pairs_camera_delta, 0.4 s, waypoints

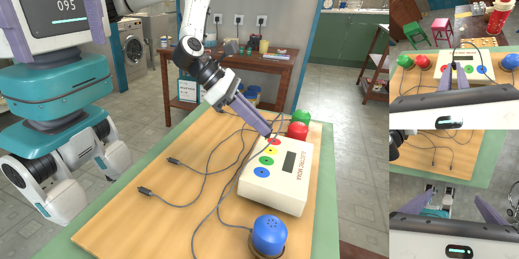R -205 -137 359, 1 85 53, -42 48 -77, 128. L 173 -4 557, 73 67 14, -32 51 -80, 14. Base. Camera 1204, -1 -85 -53

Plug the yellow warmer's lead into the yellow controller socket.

L: position x=+14 y=+19 z=+2 rotation rx=-2.7 ry=+3.1 rz=-5.7 grip=-14 | base forward=+0 left=+0 turn_left=+0.0
